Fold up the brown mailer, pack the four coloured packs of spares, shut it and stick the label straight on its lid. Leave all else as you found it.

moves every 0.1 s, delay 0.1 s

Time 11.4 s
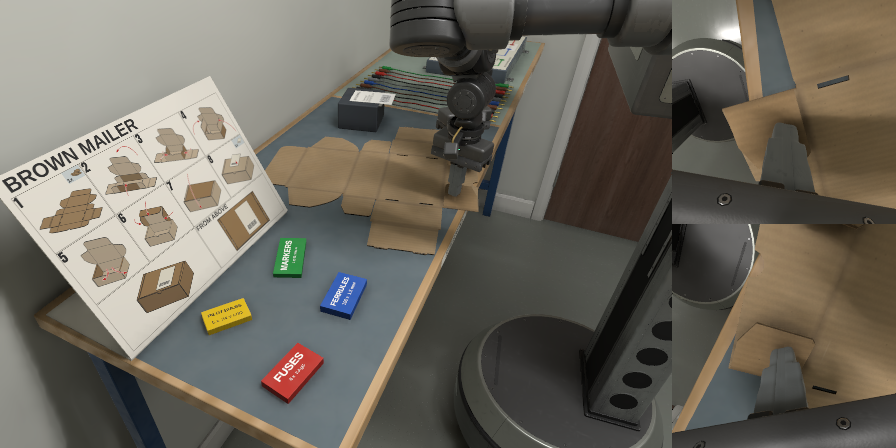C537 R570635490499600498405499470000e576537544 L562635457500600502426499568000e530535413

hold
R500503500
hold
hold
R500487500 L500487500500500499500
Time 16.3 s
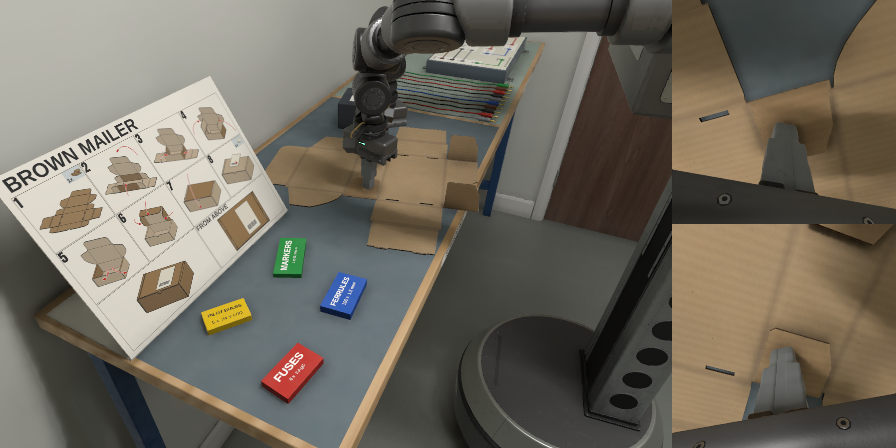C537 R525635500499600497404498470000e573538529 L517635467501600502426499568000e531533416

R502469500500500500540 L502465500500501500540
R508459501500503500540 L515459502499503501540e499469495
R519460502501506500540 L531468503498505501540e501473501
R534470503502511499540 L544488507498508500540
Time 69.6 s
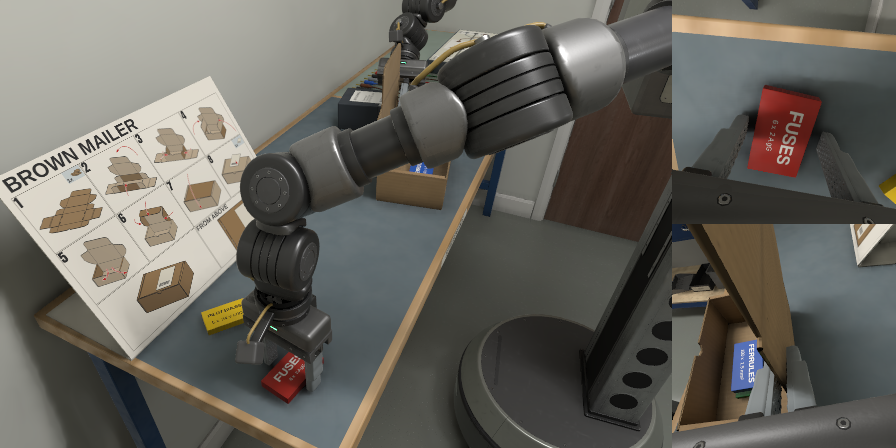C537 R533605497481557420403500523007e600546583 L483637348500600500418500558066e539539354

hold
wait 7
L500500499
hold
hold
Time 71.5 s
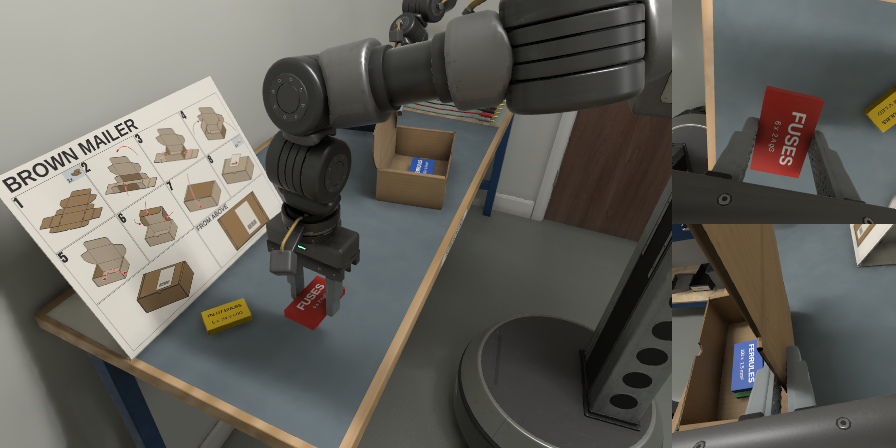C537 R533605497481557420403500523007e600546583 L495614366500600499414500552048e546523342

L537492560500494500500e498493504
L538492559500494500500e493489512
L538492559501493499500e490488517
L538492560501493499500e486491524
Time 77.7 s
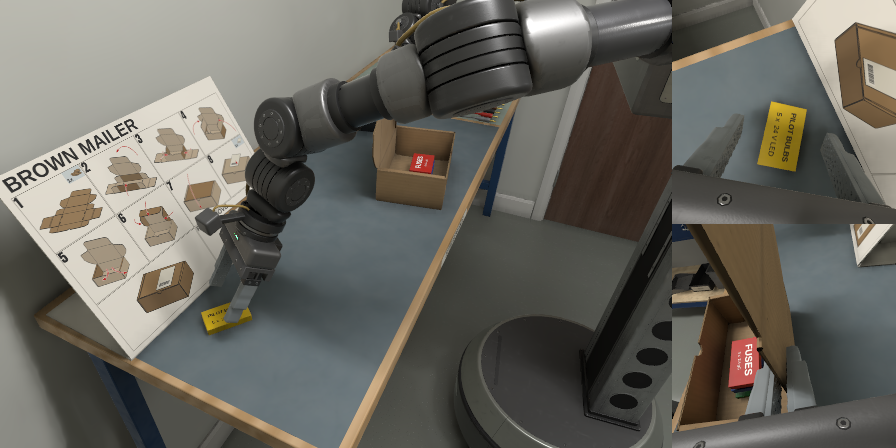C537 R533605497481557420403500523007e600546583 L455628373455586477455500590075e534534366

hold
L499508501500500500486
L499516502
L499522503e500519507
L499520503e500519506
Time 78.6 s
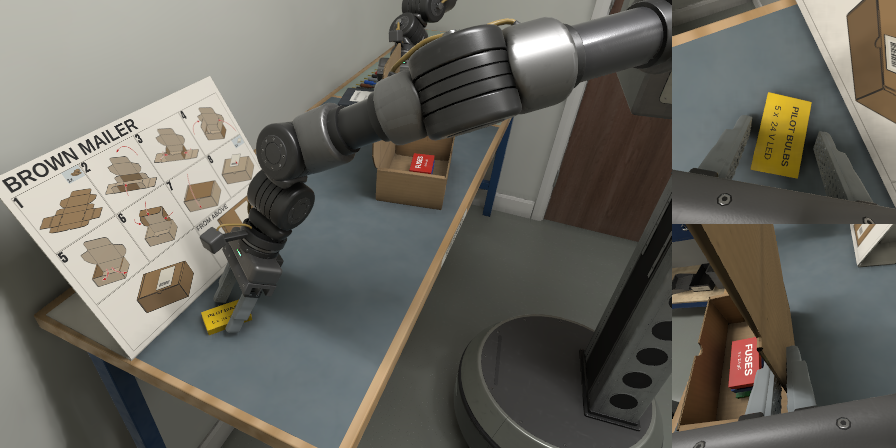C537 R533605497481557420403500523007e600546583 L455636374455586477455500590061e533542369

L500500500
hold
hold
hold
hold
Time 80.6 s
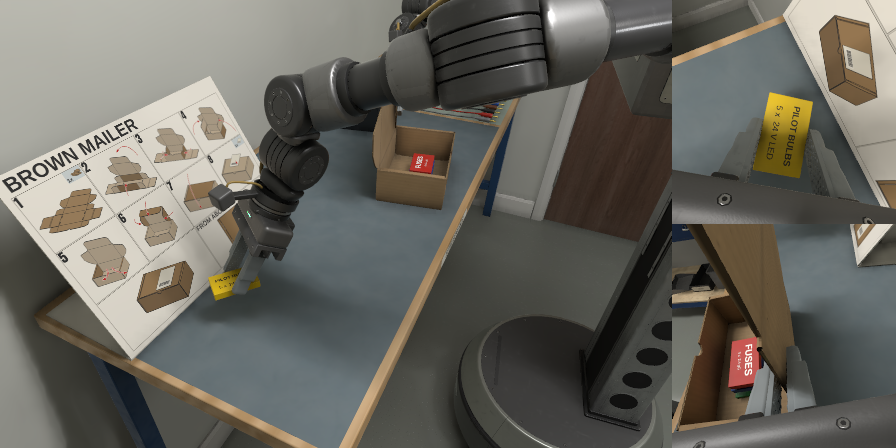C537 R533605497481557420403500523007e600546583 L464617381453586481462500593041e536528358

L555486540500513500500e508483484
L558492543500513500500e505488492
L559492543500513499500e501492499
L559492543500514499500e497494506
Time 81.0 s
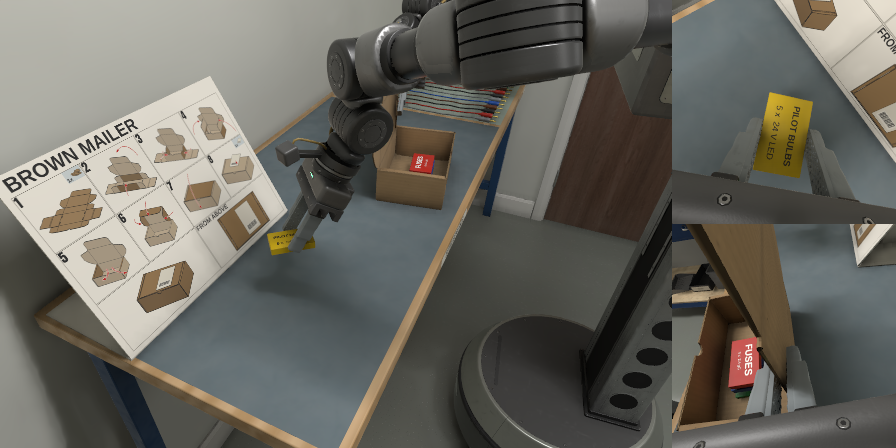C537 R533605497481557420403500523007e600546583 L487612397451586489479500598041e539523354

L559493543500514499500e493491516
L558492543500514500500
L559492544500514500500
L559492544500514499500e484480554
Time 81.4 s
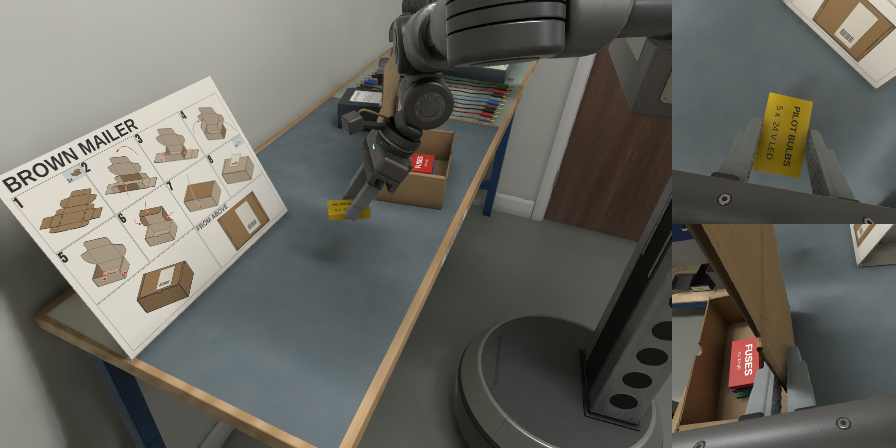C537 R533605497481557420403500523007e600546583 L510609414449586499498500600041e535519362

L559492545500514499500e484470573
L559492545500513499500e490463596
L556494547500512499500e500466611
L544498554499510500500e508478610
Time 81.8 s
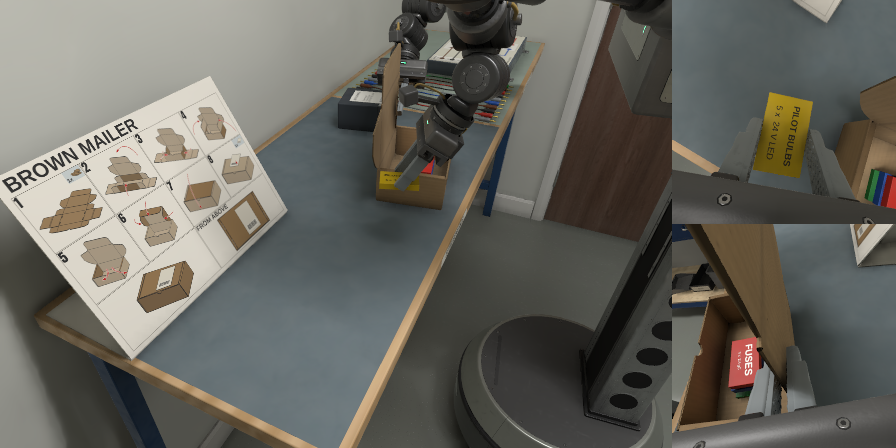C537 R533605497481557420403500523007e600546583 L533606432450586509516500599041e531506397

L530503562499507500500e514494594
L520508568500504499500e518503577
L514509570500502499500
L512509571500502499500
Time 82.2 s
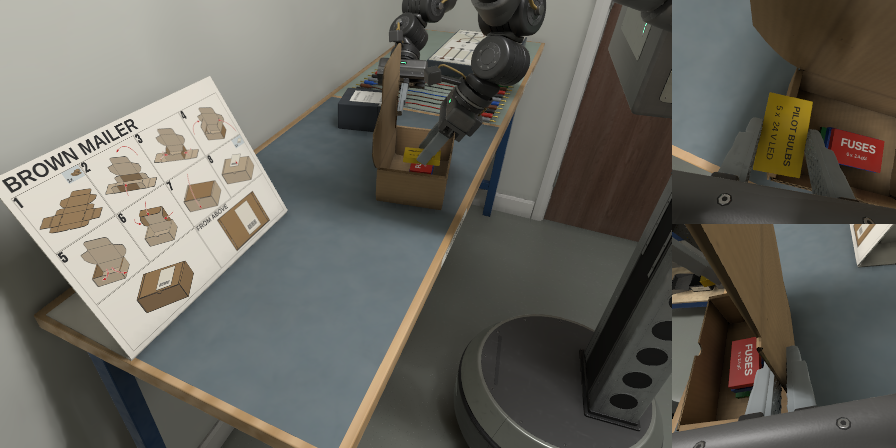C537 R533605497481557420403500523007e600546583 L542608458451586511523501597041e538506430

L511511567500502500500
L508523552501502500500
L505535534
L502538515
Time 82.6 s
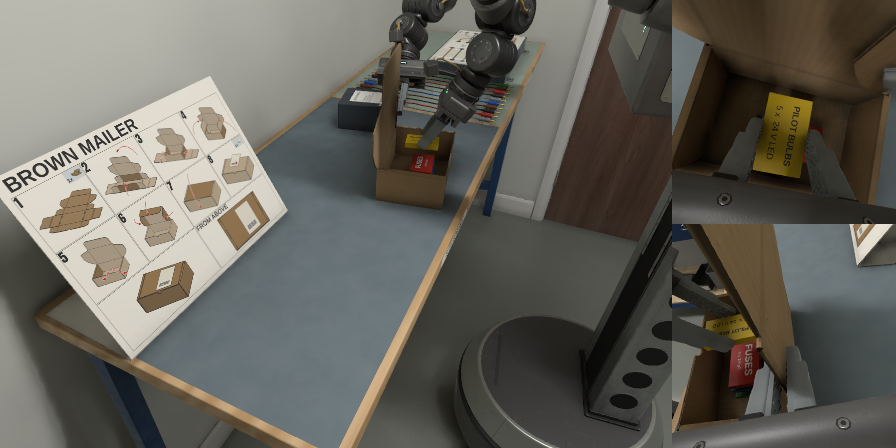C537 R533605497481557420403500523007e599546583 L546617479452587512525500597041e543515445

L500533504500501500513e501528507
L500520499
hold
hold
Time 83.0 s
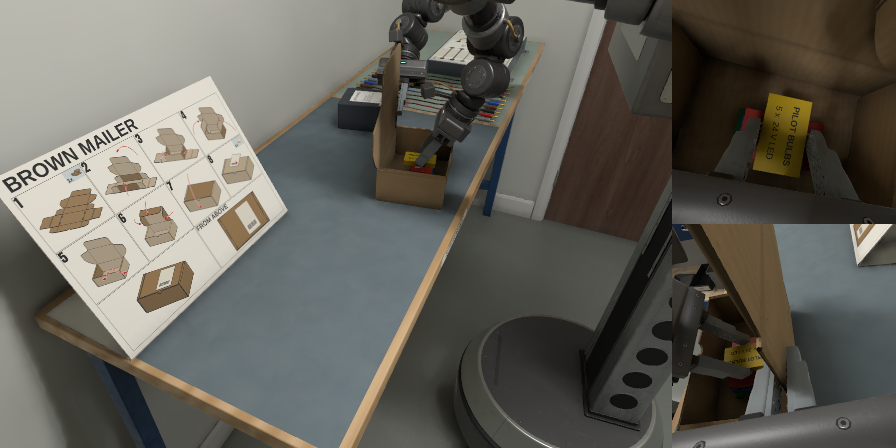C537 R533605497481557420403500523007e600546583 L546626481452587512526500597054e544523447

hold
hold
L499480499
L499461496502498499500
L496458482507492492500
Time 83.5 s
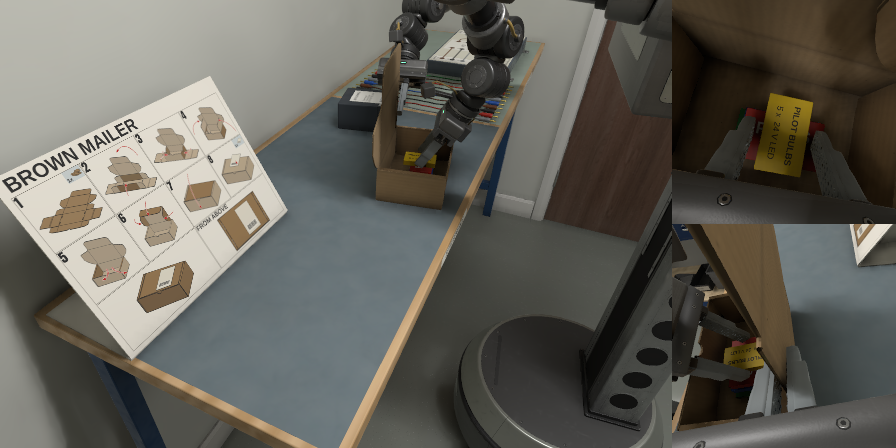C537 R533605497481557420403500523007e600546583 L546621480452587513525500597054e543517446

L493470465513486484460
L488480453518481479460e464485391
L487485448520480478460
L488486448520479477460
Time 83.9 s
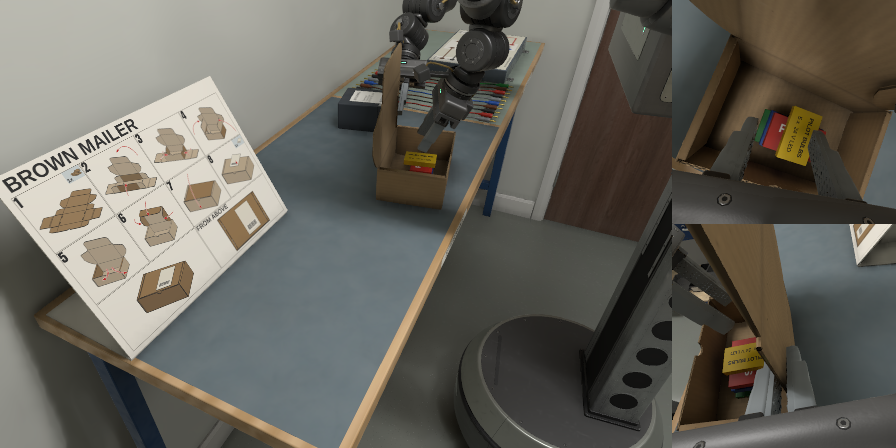C537 R533605498481557420403500523007e600546583 L543609467468592521503479598035e531510408

L489485449520479477473
L488484450520479477500
L488484452520479477500
L487488462519478477500
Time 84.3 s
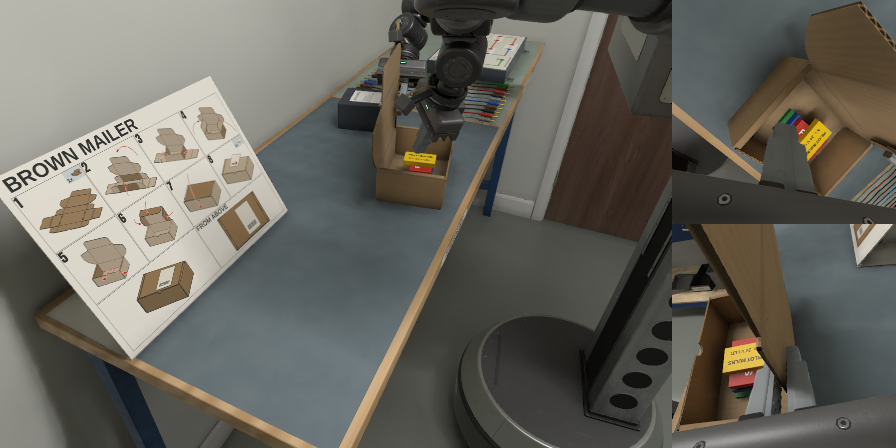C537 R533605497481557420403500523007e600546583 L538603447488591540466459585000e537516358

L487491474517477477500e533516439
L487495486515476478500e525515460
L487497494514475478500e519515471
L487499496514475477500e516515478
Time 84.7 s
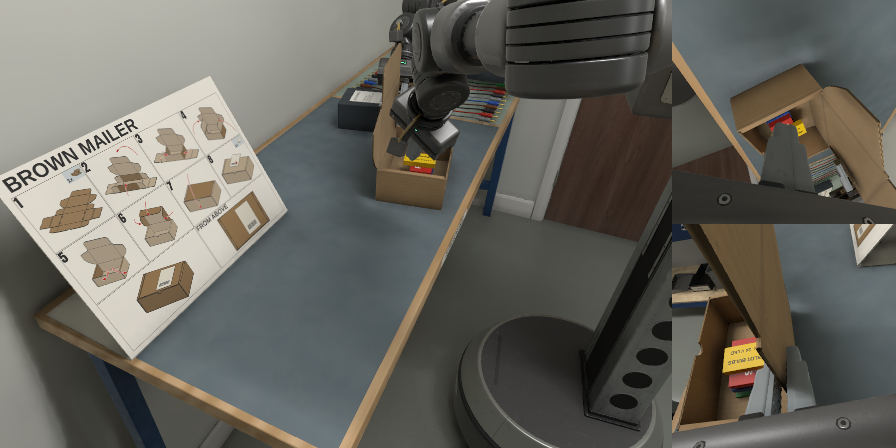C537 R533605497481557420403500523007e600546583 L533600437499581558429458557000e548523338

L485498497514475477500
L485498497514475478500
L485498498514475478500
L481498499514475478500
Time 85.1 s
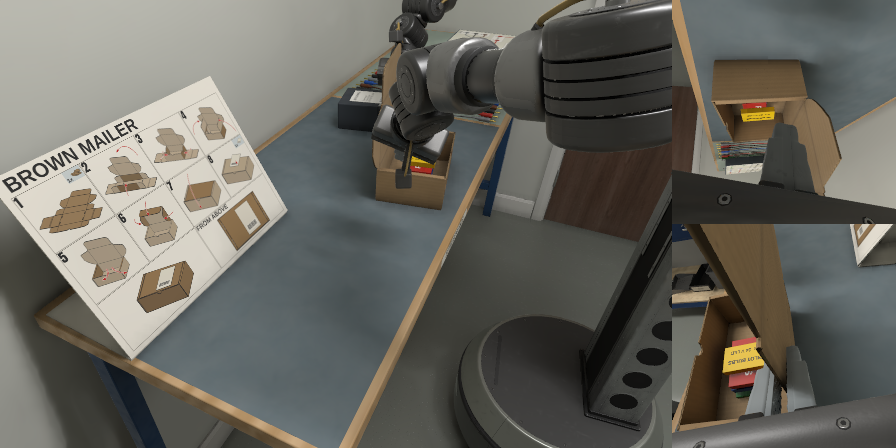C537 R533605497481557420403500523007e600546583 L527599436500569573405477522000e554529332

L474499501513476479500
L463500511509485487500
L457503522504493495500
L472503533501499499500e473502532
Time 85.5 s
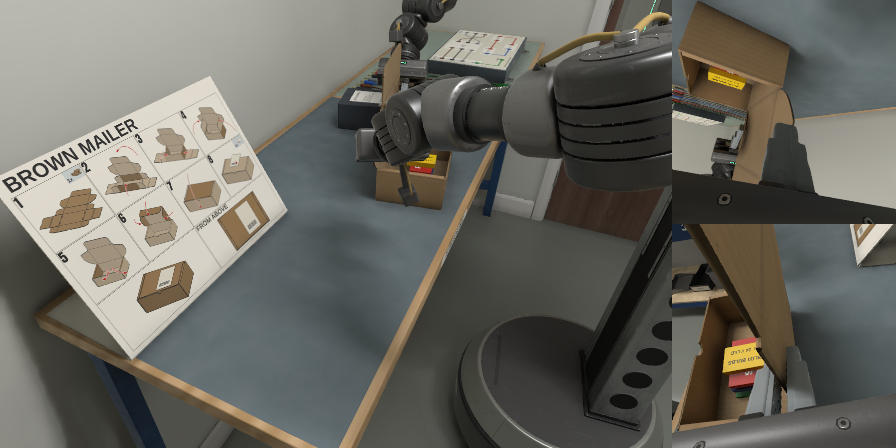C537 R533605497481557420403500523007e600546583 L515598438495558582400500494000e551533335

L495503536500501500530
L509502525500504501500
L512501510500507501540
L513501502500510500540
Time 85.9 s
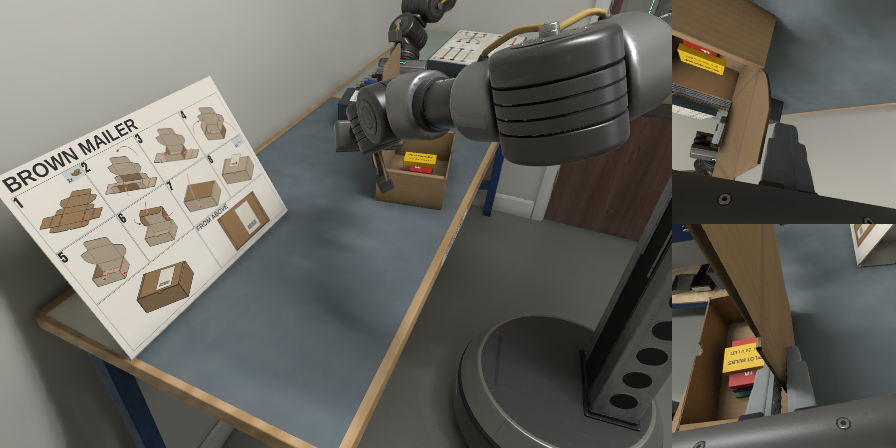C537 R533605497481557420403500523007e600546583 L513600449497557582400500497006e545534342

L516501502500512500540
L520501506500513500539
L523500511499513500500
L522500517499512500500
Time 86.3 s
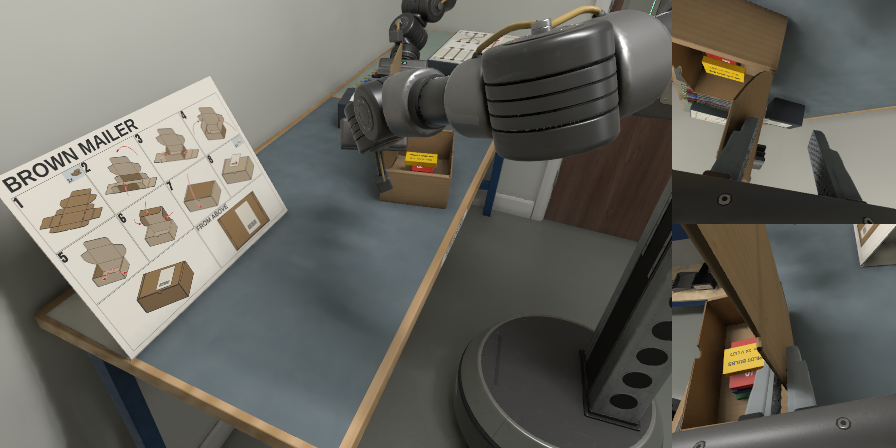C537 R533606497483557420402500521008e599546583 L519600451510557581401500512063e543533345

L517500522500511500500
L511500527500509499500
L506500529500506499478e486497527
L500500527500503500500e487499525
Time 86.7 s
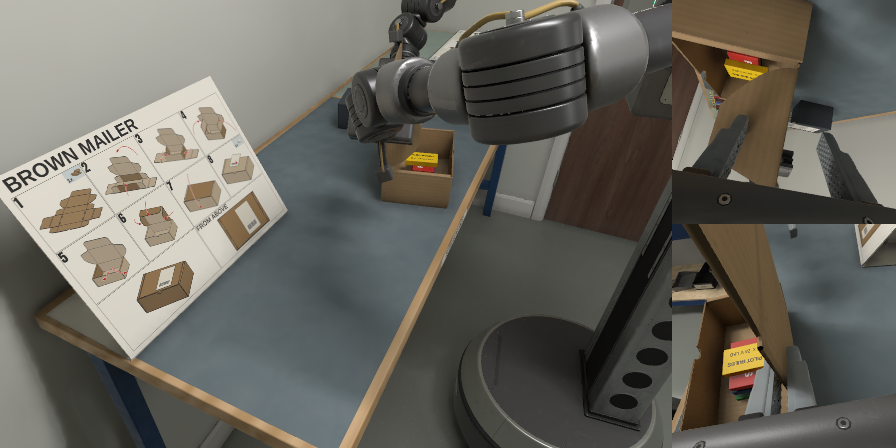C537 R533606497482557420403500522007e599546583 L525600459521558579403500526066e538533354

L498500522500501500460e490502520
L496500515500500500466e495502513
L495500508500500500460
L496500504
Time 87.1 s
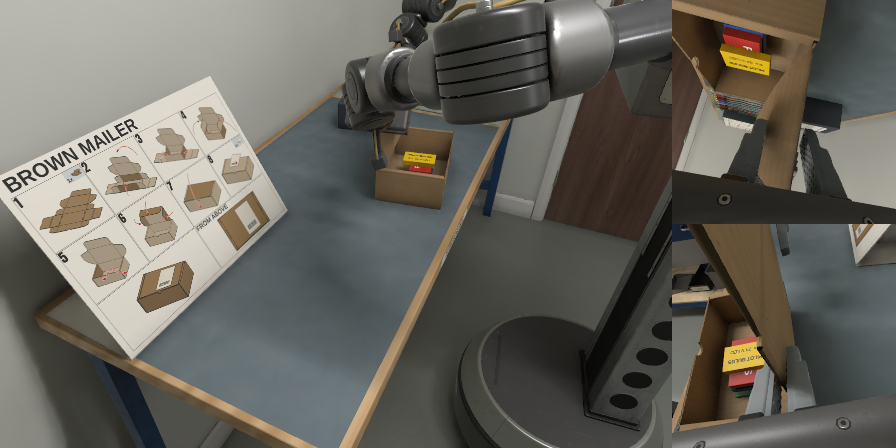C537 R533606498481557420403500524007e600546583 L524600467523558578404501528018e536533360

hold
hold
L499500501500498501500
hold
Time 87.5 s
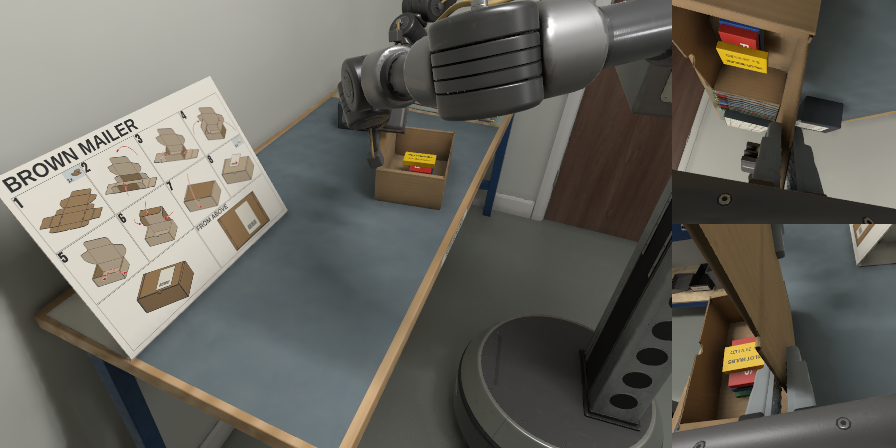C537 R533606498481557420403500523007e600546583 L524600468525558578404501529007e535533361

hold
hold
R504501498500503500517
R507500497500506500535
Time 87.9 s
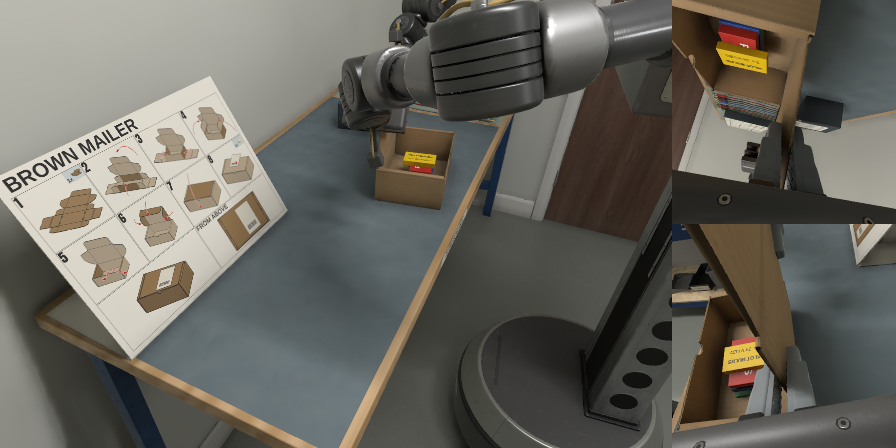C537 R533606498480557421403499525007e600546584 L524600468524558578404500530007e535533361

R511500496
R512499497500502500540
R512496501500500500528
R511492507
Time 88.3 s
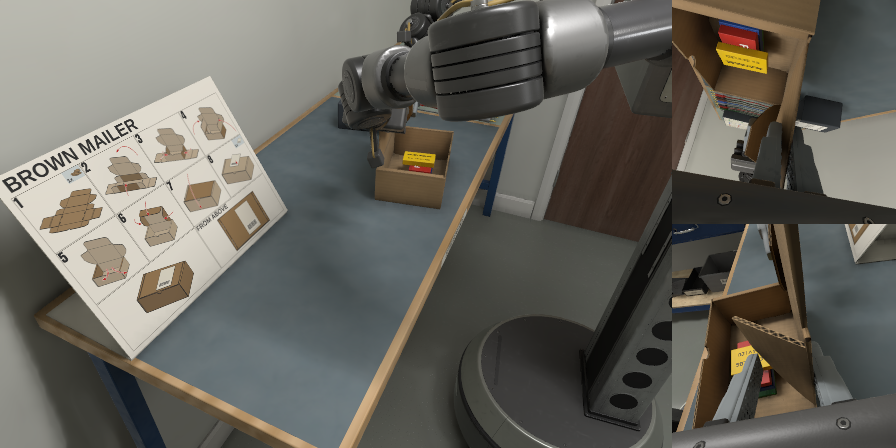C537 R537605497477557421404500528057e604547587 L524600468523558578404500528007e535533361

R511483522
R511473535
R503466540504501500500
R492462536508501500500e505460510
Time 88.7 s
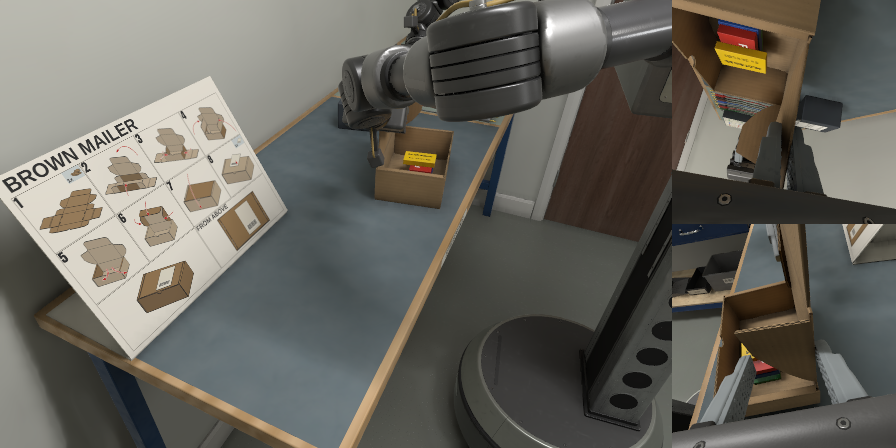C537 R541596508476559423404499529056e610540594 L524600468523558578404500528007e535533361

R476459526513500501500e488450495
R464459518518500501500
R460459507521501501500
R462461498522502500500
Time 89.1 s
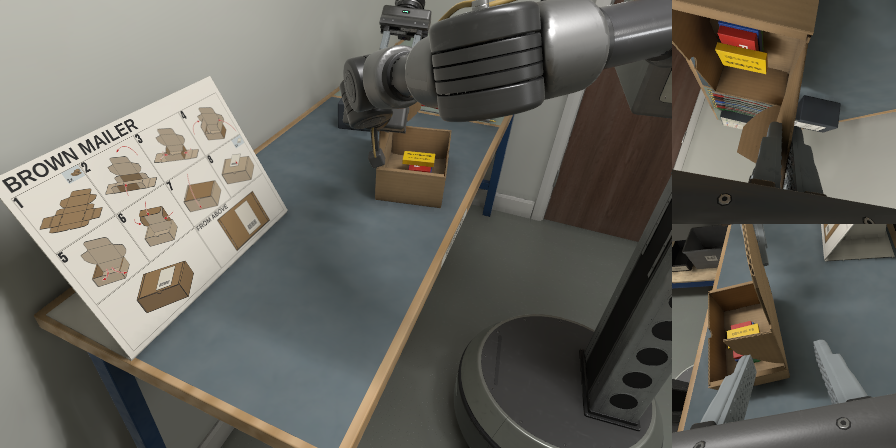C537 R529580516475574437404492529056e603520588 L524600468523558578404500528007e536533360

R471468480522502499500
R480477464522502498500
R487487454521503497500
R490491453520503496500
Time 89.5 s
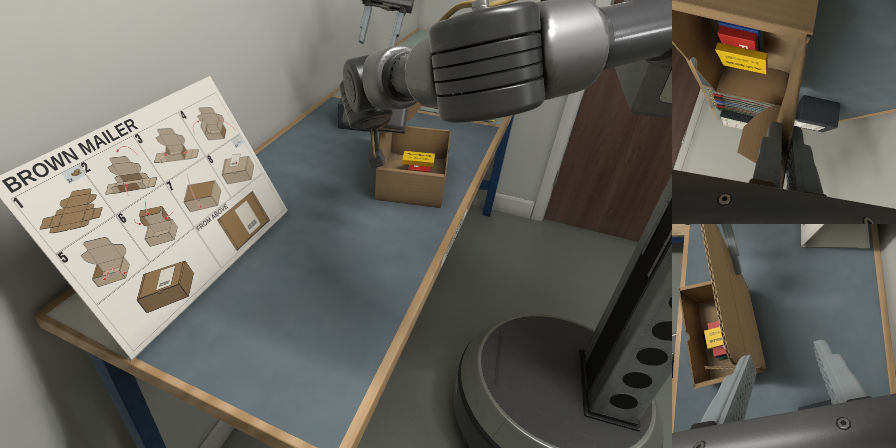C537 R520570505476589461405486528056e589503566 L524600468522558579404500528007e536533360

R493495455519503495500
R495495459517502495500e481477421
R501496472511501495500
R507498486504501496500
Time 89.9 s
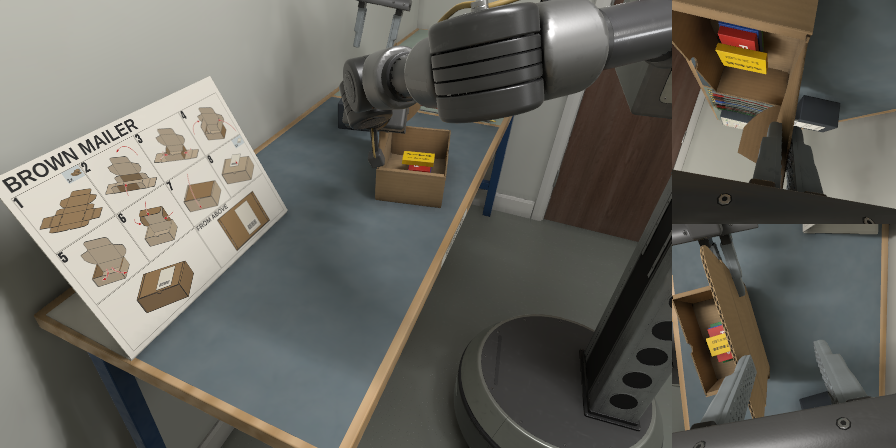C537 R518568489482597483405487528056e580494538 L524600468522558579404500528007e536534360

R513501496500501495500
R516502498498500495500
R518505497498500495500
R517507494498500495500
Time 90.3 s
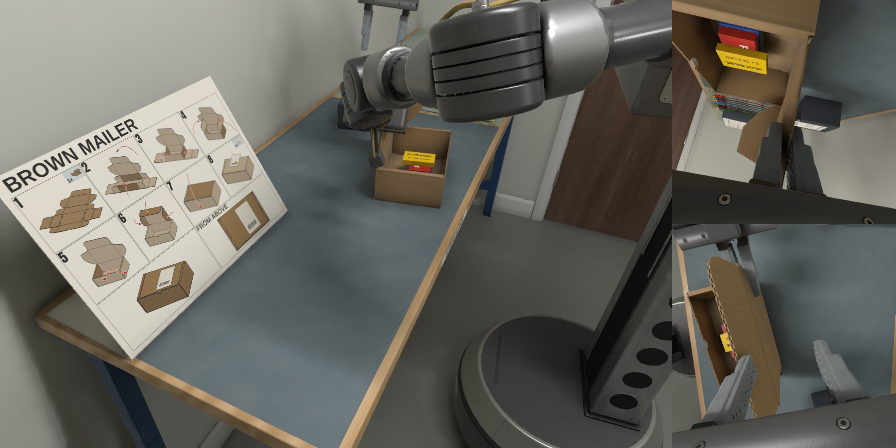C537 R523569488487598482404493529056e580494538 L524600468523558578404499529007e536534360

R517511493498500495500
R515515494498500495500
R515519495498499494500
R514521496498500494500
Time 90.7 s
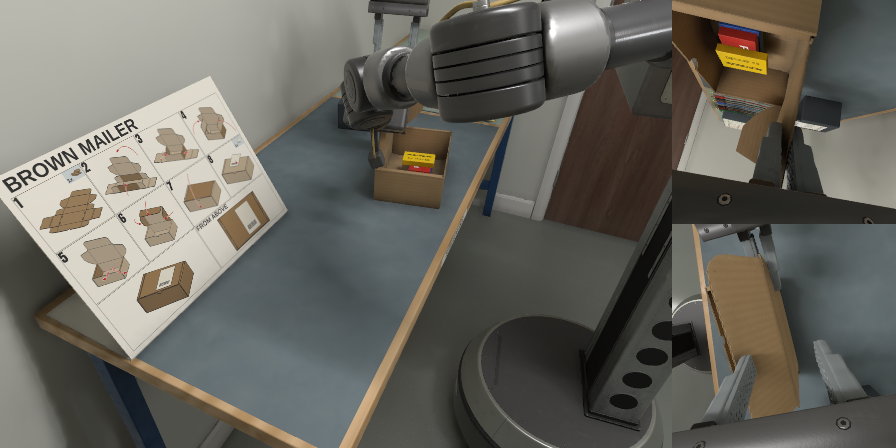C537 R529574485494598480404500528056e580498540 L524600468523558578404499529007e536534360

R514525496498500493500
R512527496497500492500
R509529497497500491500
R506528498497500491500
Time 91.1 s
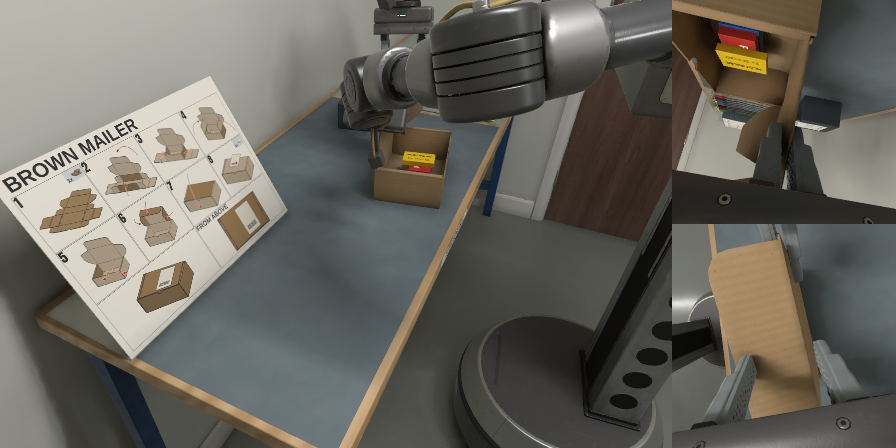C537 R534583484505597477405511528056e577505540 L524600468523558578404499529007e536533360

R504520499498500494500
hold
hold
hold
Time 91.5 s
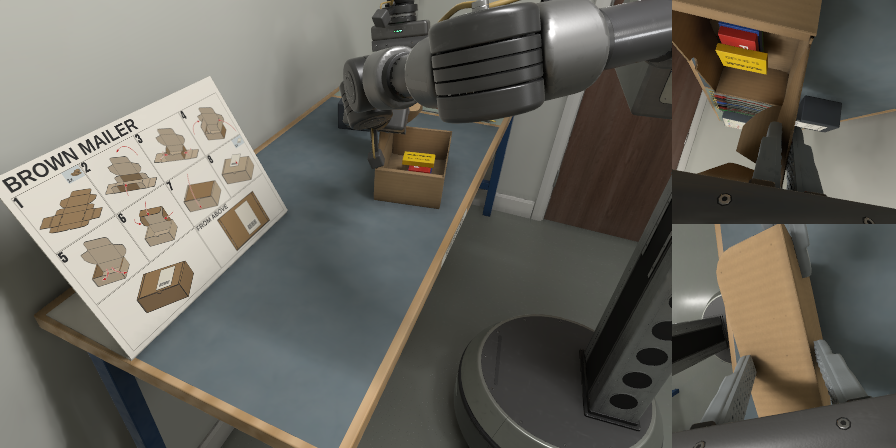C537 R535588484510596475405517528057e576508538 L524600468523558578404499529007e536533360

L502500500500499499517
L506500499500498499535
L509499498
L510498496500499499531
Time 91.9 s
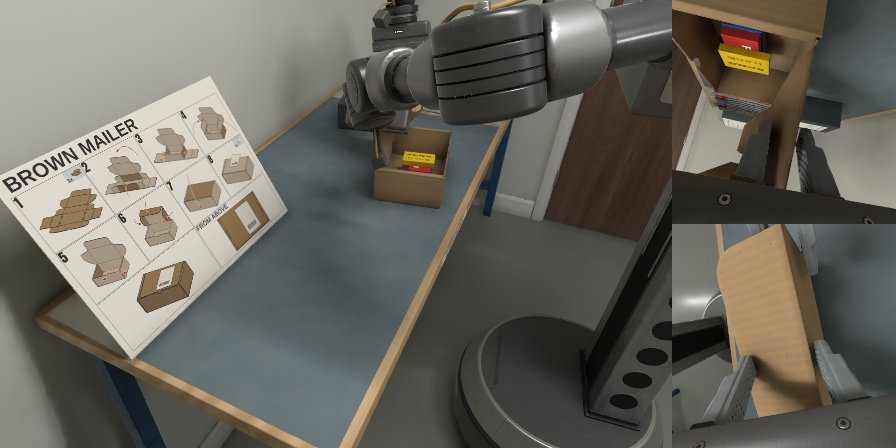C537 R535588484510596475406517528057e576508539 L526600467522558579404499527040e536534359

L509497493
L506494489
L499485478
L494478468499500500524e513480475
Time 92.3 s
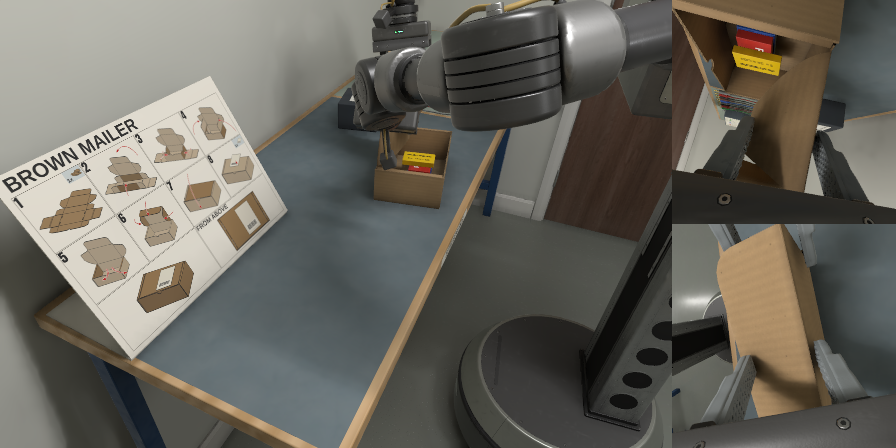C537 R535588484510596475406517528057e576508538 L528597462522558579404500527056e539532353

L497484461493500502500e513475475
L507497463486501504500
L519518471477501506500
L527534480471500507496
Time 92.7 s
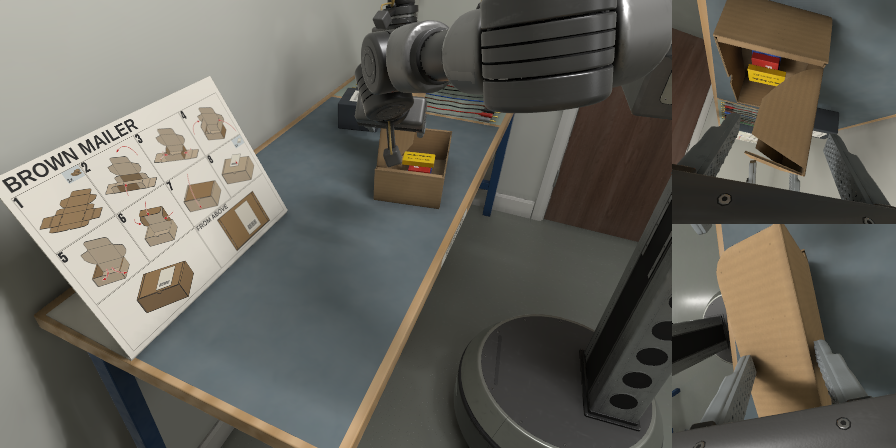C537 R535588483510596475406517528057e576509539 L530595448519571568404500527080e542523347

L524546497473500507500
L516549511479500506500
L508544516486500504500e479511549
L504535514491500502500e485510537
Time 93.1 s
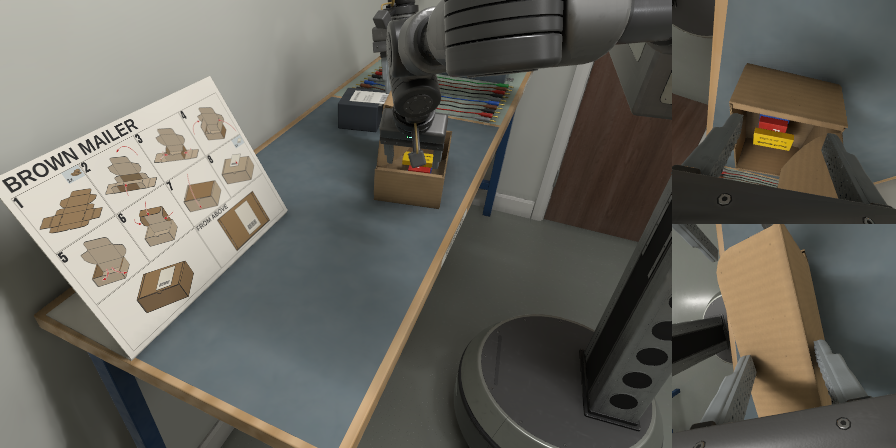C537 R535588484510596475406517528057e576509539 L537613449512589544404500527076e534524363

L502524508e492510520
L501515503e497508509
L500508499
hold
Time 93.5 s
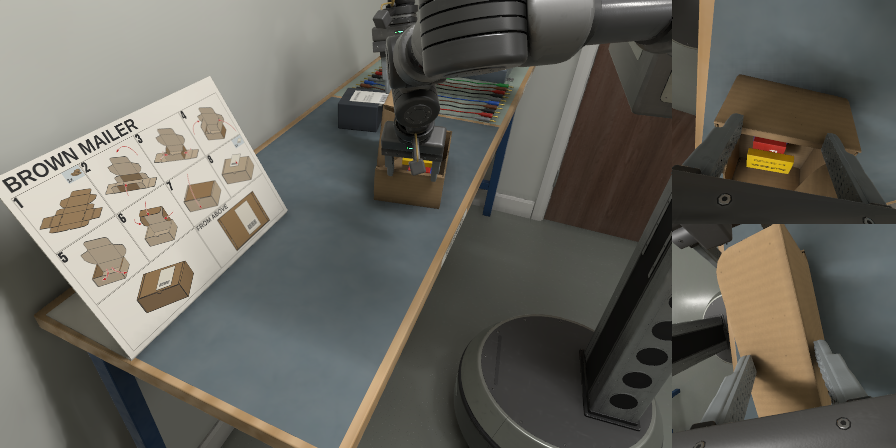C537 R535588484510596475406517528057e576509539 L538619452511590541404500527076e533526369

hold
R506506500502499507495e503497512
R515511498505498515500
R522516497506498520500
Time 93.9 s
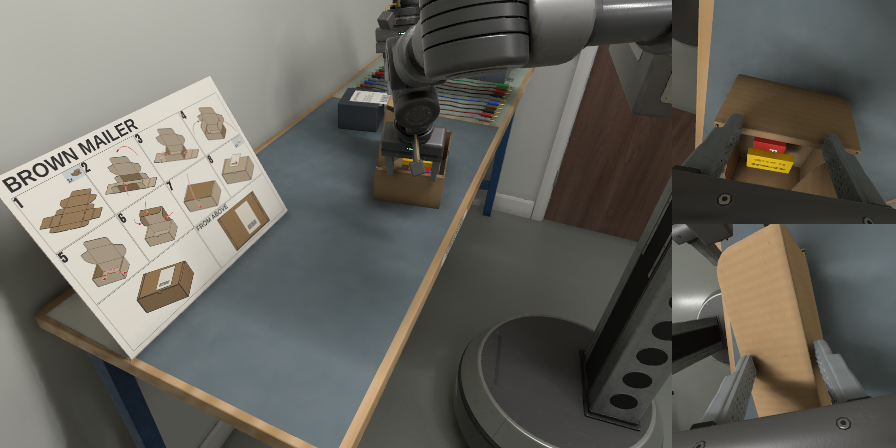C537 R538590483501598478404507527054e577508543 L538619451512590542404500527076e533526368

R524520496506499521500
R522525495505500521500
R520529494505500521500
R517529495505500520500
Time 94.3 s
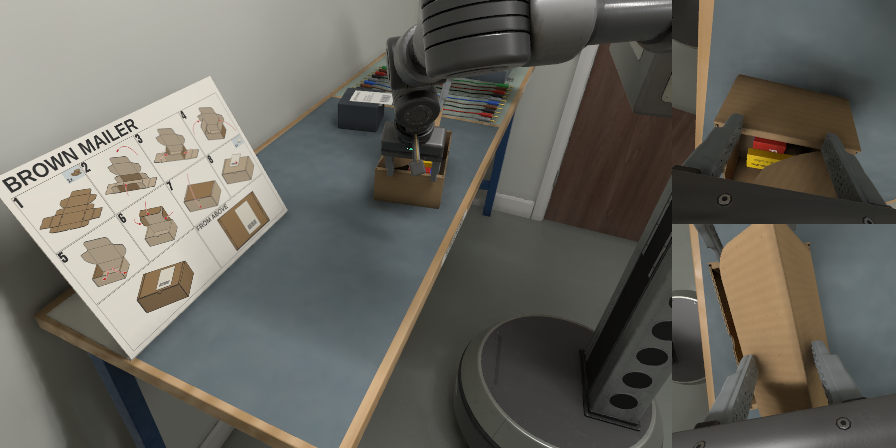C537 R547598481473595486406477526052e578511546 L538619452511590542404500527076e533526368

R513527496505499518500
R508523497503499511500
R503518498
R501514500500500499500
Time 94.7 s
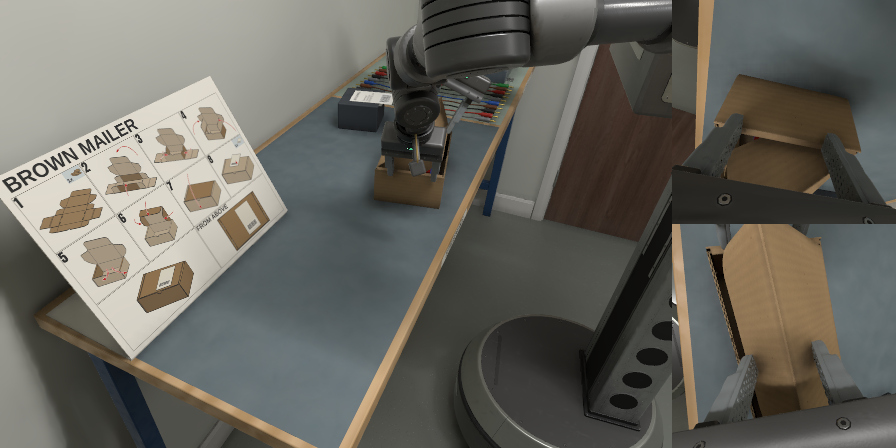C537 R552607480457590490411460524053e575517541 L538619452512590542404500527076e533526368

R500512500499500497500
R500511500499500495500
R501511500498500494500e501504505
R501511500498500494500e501504505
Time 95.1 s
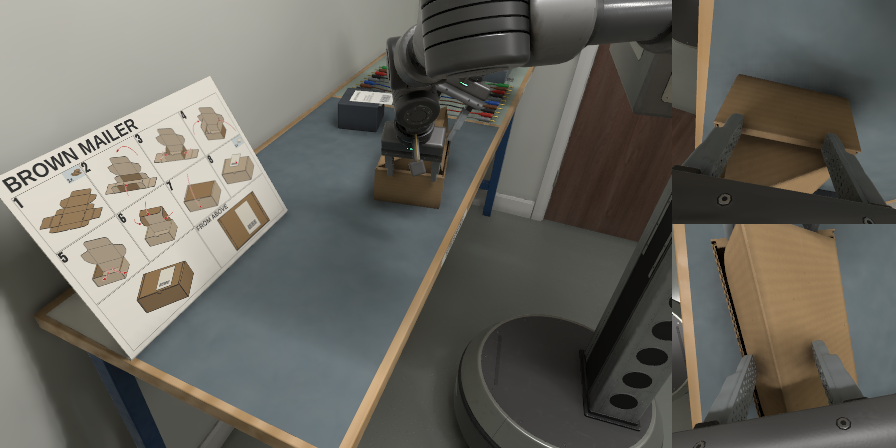C537 R553610479462592488410465525053e575520542 L538619452512590542404500527076e533526368

R503511500499500494509e500508503
R509508498502501495500e498503493
R516505496504502497514
R516508495506502498500
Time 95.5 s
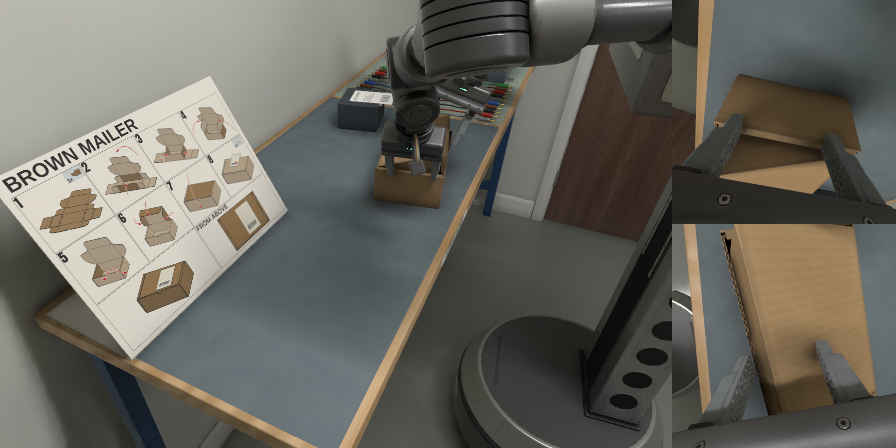C537 R557613479467594490408470525066e575521539 L538619452512590542404500527076e533526368

R511514496508502497504
R506519497508503497500
R504520498508503497500
R502517499507502497500
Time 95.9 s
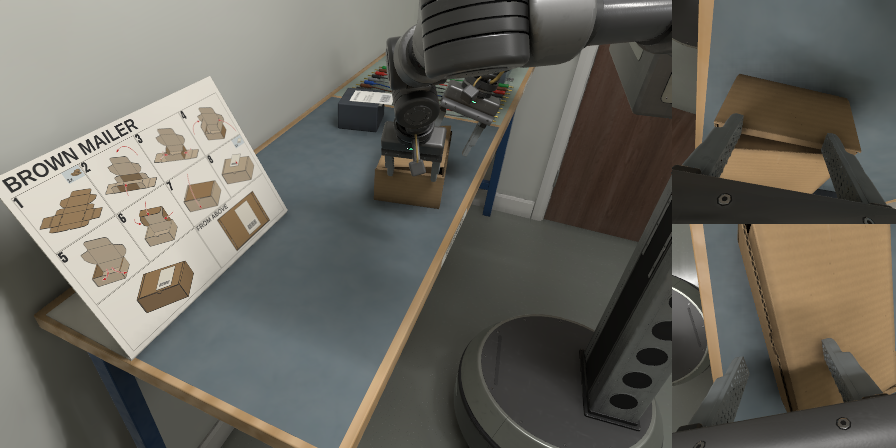C537 R560619477469595502408470525071e573523528 L538619452512590542404500527076e533526368

R500512500506502498500
R499507500
hold
R499503500500500499500
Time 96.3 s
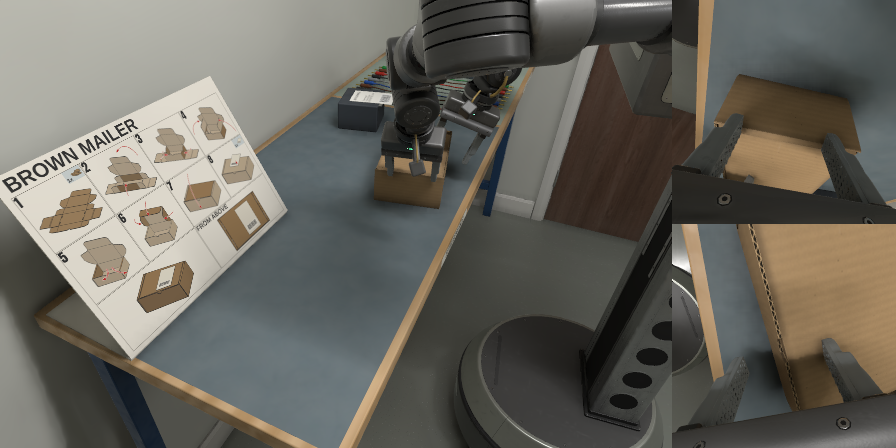C537 R561622477470595508408469525071e572525523 L538619452512590542404500527076e533526368

hold
hold
R498490503500499500493
R497477508500499502460e502474505
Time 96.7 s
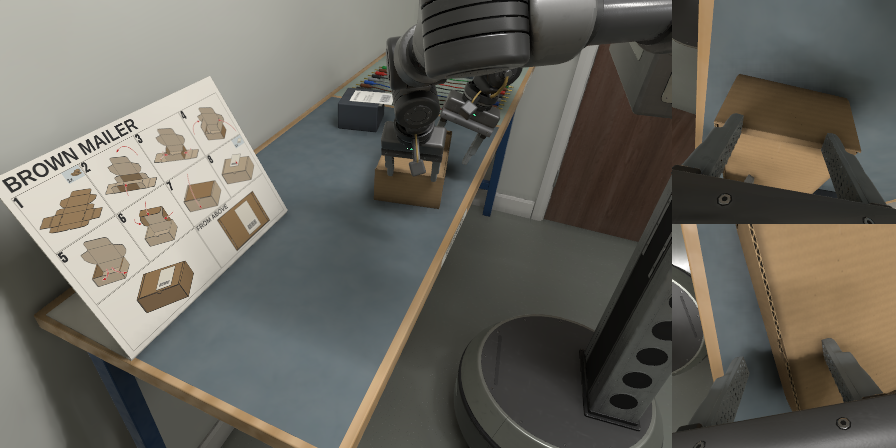C537 R561621477470595508408469525070e572524523 L538619452512590542404500527076e533526368

R495470524501499506460e504463513
R496473540502500508460e507458519 L500505499498500500500
R496479553503500510500e509464526 L500493500495499501500
R496483560503500512500 L500479505492499502460
